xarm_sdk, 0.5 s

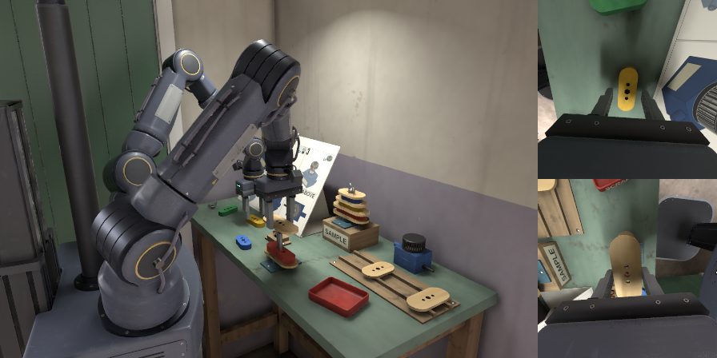R 411 67 123, 0 0 -100, -98 -18 0, 49. L 432 353 37, 0 0 -100, 96 27 0, 50. Base. Camera 68 -819 528, 32 90 -29, 94 -34 -2
right.set_servo_cartesian([411.0, 67.1, 122.6, 179.9, 0.0, -79.5])
right.set_gripper_position(382)
left.set_servo_cartesian([432.0, 353.2, 37.1, -179.9, -0.1, 105.4])
left.set_gripper_position(390)
base.move(0.0, 0.0, 0.0)

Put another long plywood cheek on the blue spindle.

right.set_servo_cartesian([410.5, 65.9, 112.3, 179.9, -0.1, -79.6])
right.set_gripper_position(306)
left.set_servo_cartesian([431.9, 353.3, 37.1, -179.9, -0.1, 105.4])
